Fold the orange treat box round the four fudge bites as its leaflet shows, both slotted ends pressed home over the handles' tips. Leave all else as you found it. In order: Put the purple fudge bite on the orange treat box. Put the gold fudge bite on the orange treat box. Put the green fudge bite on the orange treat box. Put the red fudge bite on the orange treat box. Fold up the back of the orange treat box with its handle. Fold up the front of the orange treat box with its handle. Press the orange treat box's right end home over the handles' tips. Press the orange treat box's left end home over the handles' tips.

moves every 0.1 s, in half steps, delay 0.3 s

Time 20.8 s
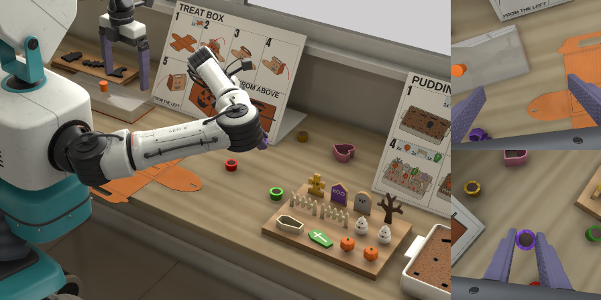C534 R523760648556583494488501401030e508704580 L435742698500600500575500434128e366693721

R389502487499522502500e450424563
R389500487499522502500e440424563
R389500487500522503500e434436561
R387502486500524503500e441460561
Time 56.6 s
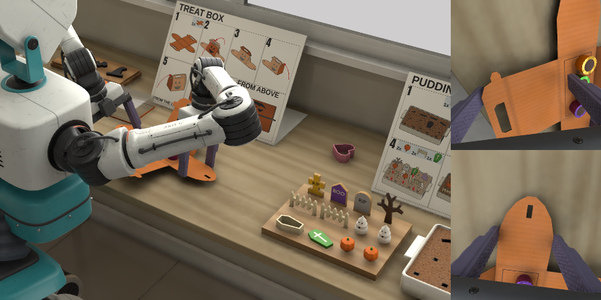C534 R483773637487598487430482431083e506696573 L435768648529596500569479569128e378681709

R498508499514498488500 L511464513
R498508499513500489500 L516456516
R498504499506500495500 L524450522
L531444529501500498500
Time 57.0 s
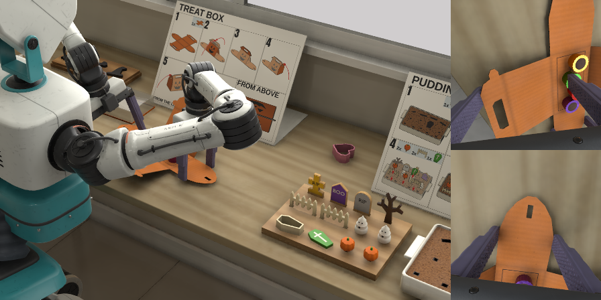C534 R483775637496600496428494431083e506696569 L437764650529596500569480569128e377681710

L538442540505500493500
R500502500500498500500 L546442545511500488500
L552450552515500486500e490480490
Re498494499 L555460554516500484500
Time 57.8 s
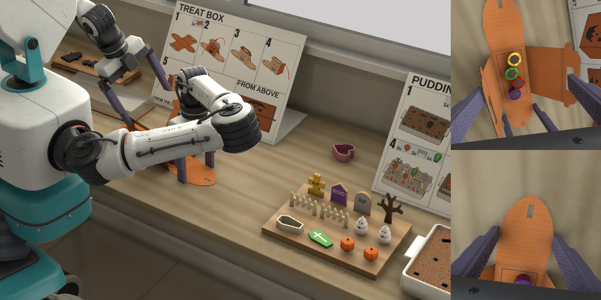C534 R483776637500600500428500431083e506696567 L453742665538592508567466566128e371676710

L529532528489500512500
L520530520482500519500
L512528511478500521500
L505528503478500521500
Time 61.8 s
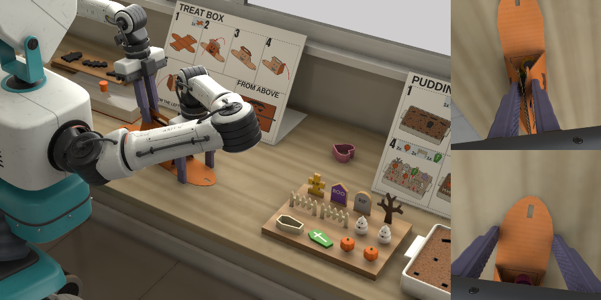C534 R483776637500600500428500430083e506696567 L454753666515598486571500570024e379689713

L500500500
L500500500500500500496
L500500500500500500492
hold
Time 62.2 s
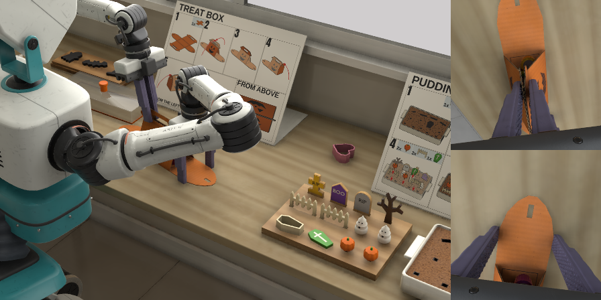C534 R483776637500600500428500430083e506696567 L454753666515598485571500570011e379689713

L500500500500498500497
L500500500500498500496
L500500500500500500495
L500500503500500500497
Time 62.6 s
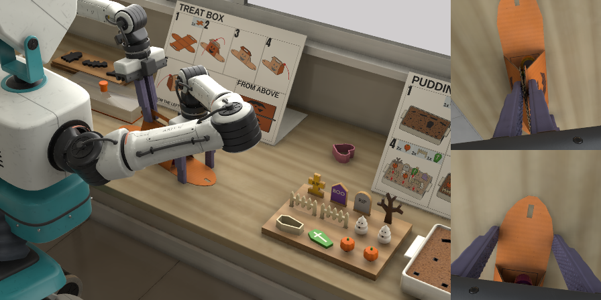C534 R483776637500600500428500430083e506696567 L454753666515598485571500570012e379689713

hold
L500500500500498500497
hold
hold
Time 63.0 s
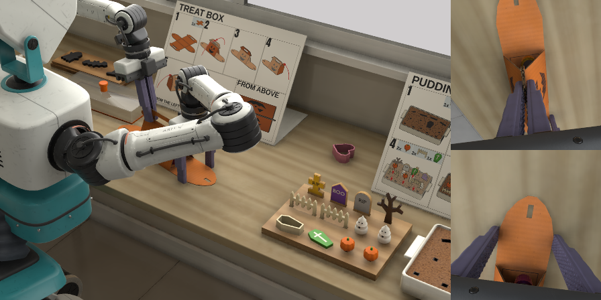C534 R483775637500600500428500430083e506696567 L454753666515598485572500570005e379689714

L502500501
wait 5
L502502501
hold
hold
L500502500
hold
hold
L502502501502498501515
L502502501500498500508
hold
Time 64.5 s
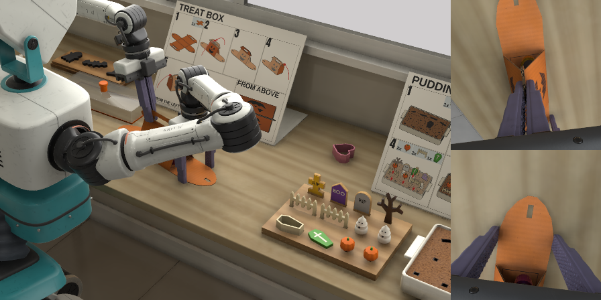C534 R483775637500600500428500430083e506696567 L454754666515598485571500570004e379689714

hold
L498500499502500501500
hold
L500500500
L502500501
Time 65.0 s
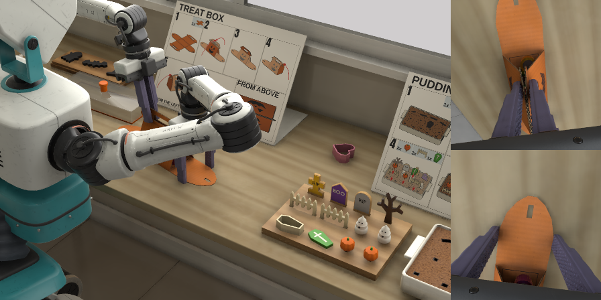C534 R483776637500600500428500430083e506696567 L454754666515598485571500570012e379689714

L503500502500502500500
hold
hold
L502502501500500500495
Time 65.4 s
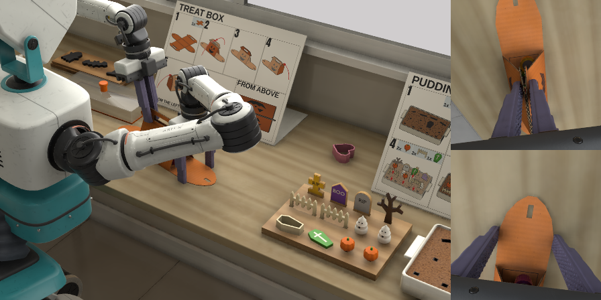C534 R483776637500600500428500430083e506696567 L454754666515598485571500570012e379689714

hold
R500500500
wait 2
L500500500500500500497
hold
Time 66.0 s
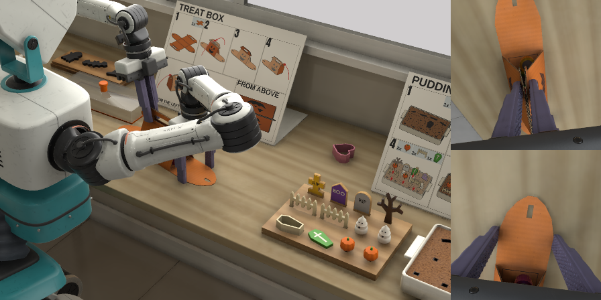C534 R483776637500600500428500430083e506696567 L454753666514598485572500570012e379689714

hold
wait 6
R499496502
R497492500
R498484503
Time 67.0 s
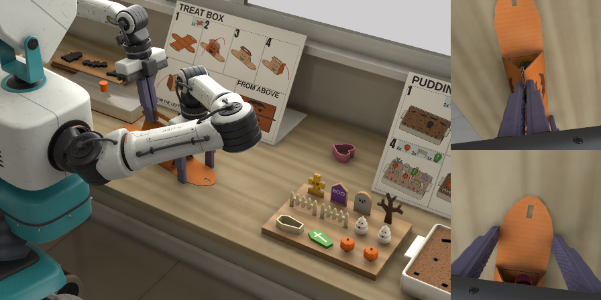C534 R483776637500600500428500430083e506696567 L454754666514598485572500569004e379689714

R498478503502500501500
R495474507505500506508
R491472509512500511500
R489470512517502514500
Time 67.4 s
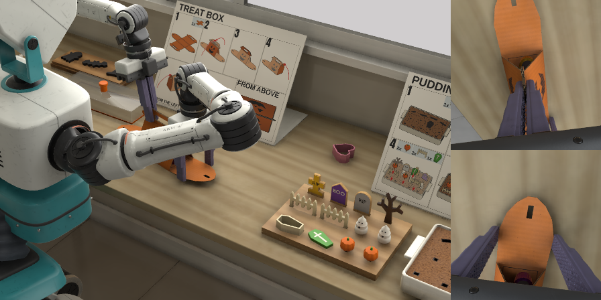C534 R482773637500600500428500430083e506695567 L454754667514598485572500570004e379689714

R485470514517502517500
R482474519514500518500 L501500498
R479478522514500518500
R479484522517502517500
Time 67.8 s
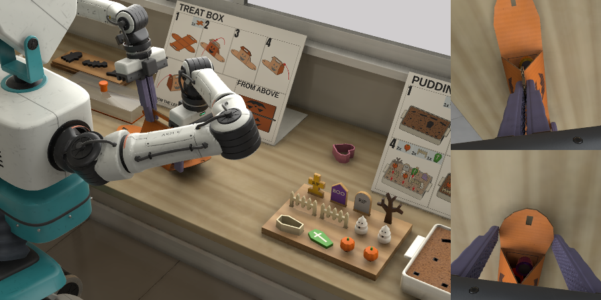C534 R481768639494599508428501430084e506696561 L454754667514598485572500569004e379689714

R479490522516502516500
R480494520512502514500
R484498516509502511500
R488500513
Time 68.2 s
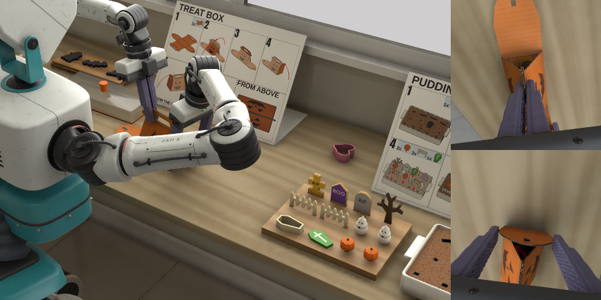C534 R477762643481596520429500430084e505699556 L454754667514598485572500569004e379689713

R489502512e501494508
R490504510502500501500e499492512
R493504507
R494504505
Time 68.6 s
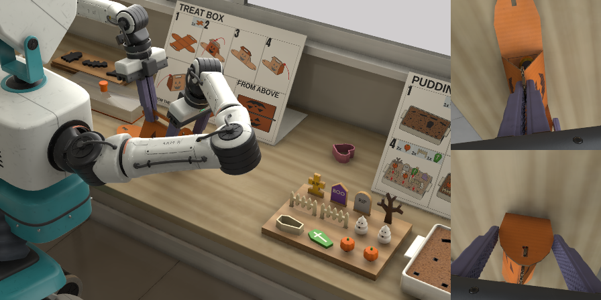C534 R473761647474593527428500430084e506701555 L454754666514598485572500569004e379689713

hold
hold
hold
L502500497498498499540
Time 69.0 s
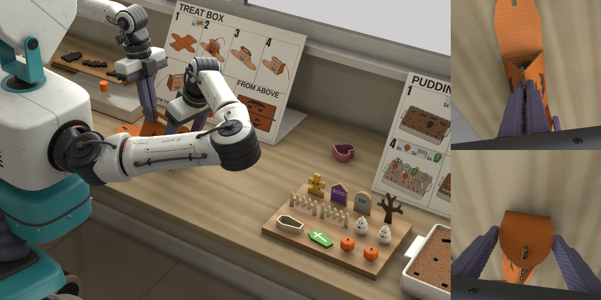C534 R472761648474593527428500430084e506700557 L454754667514598486572500569004e379689713

L502500497498498499540
L504500498498500499540
L504500498498500499540
L500502500499500502540
L500500500499500502540
L500500500500500500540
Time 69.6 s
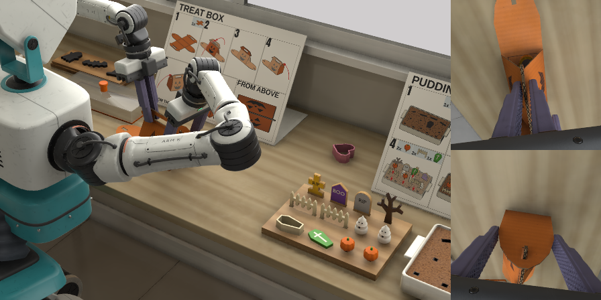C534 R471761649474593527428501430083e506700557 L454754666515598486572499569023e379689713

L500500500500500500540
L499500502500500500540
L500500500500500500540
L500500500500500500540
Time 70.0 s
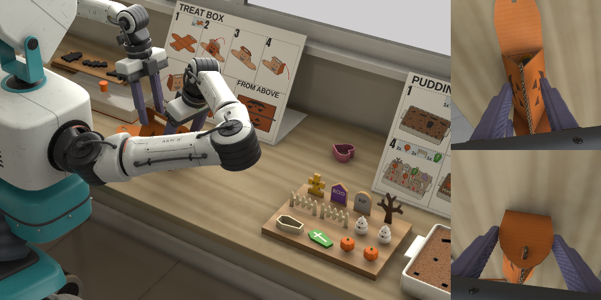C534 R471761649474593528428501430083e506700557 L454754666514598485572500569044e379689713

hold
hold
hold
hold
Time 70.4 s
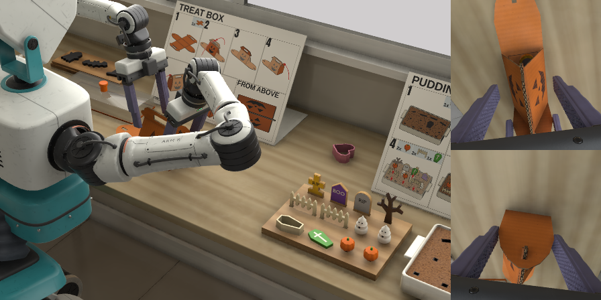C534 R471761649474593528428501430083e506700557 L454754666514598485572500569084e379689713

hold
L489504512503500502500
L468510534509500509500
L451516551514500515500
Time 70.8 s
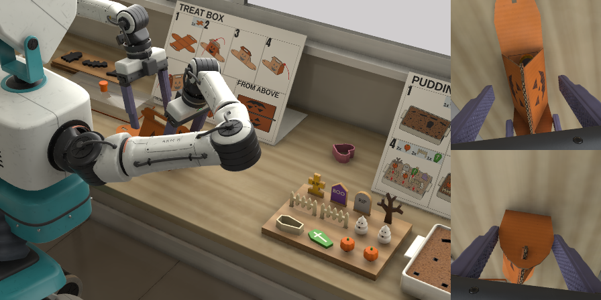C534 R471761649474593528428501430083e506700557 L454754666514598485572500569100e379689713

L444520558519500518500
L450530550518500516500e485492504
L464542536510500510500e487502508
L480550520504500505500
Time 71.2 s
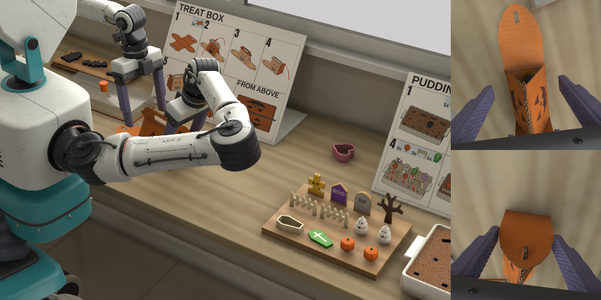C534 R471761649474593528428501430083e506700557 L448756673508599491572500570100e376689715

L493554507
L497540500
L500518500
hold
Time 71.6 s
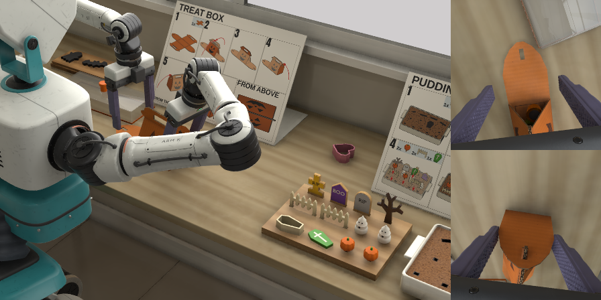C534 R471761649474593528428501430083e506700557 L440764681500600500572500569100e374690717

hold
L499514502
L497528505
L497526505
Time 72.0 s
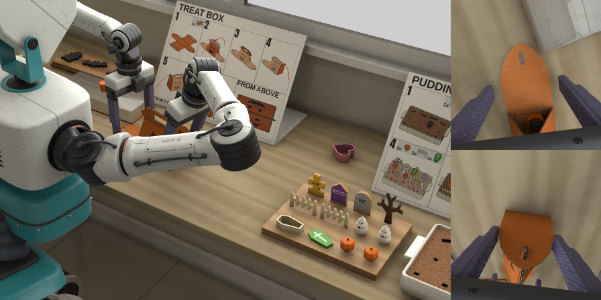C534 R471761649474593528428501430083e506700557 L440770681500600500572500569100e374692718

L499518502
L500514500
L500510500
L500508500
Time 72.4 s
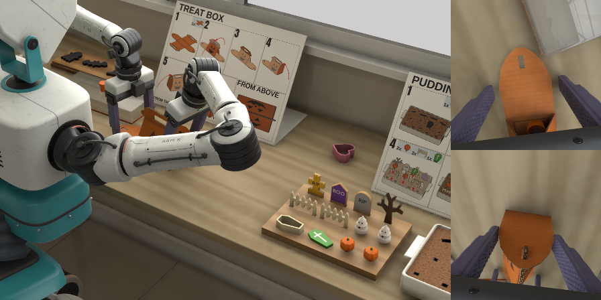C534 R471761649474593528428501430083e506700557 L439774682500600500572500569100e374694718

hold
hold
R500502500497500500504 L500508500500500500480
hold
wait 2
